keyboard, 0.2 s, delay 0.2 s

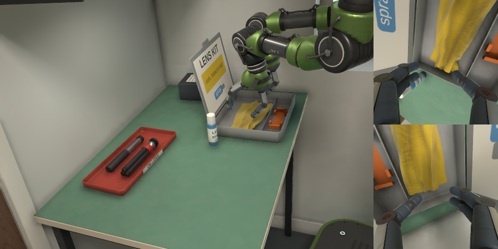R 204 586 1303, -28 95 16, -82 -32 46, 54, tips 0 -36 145, 12 35 147, -12 35 146. L 120 575 1115, -39 91 11, 88 41 -25, 65, tips 0 42 146, 12 -40 147, -12 -40 146. Base. Camera 668, -5 48 87, 99 11 0

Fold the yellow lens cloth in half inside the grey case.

R> r1 z8 L> z12
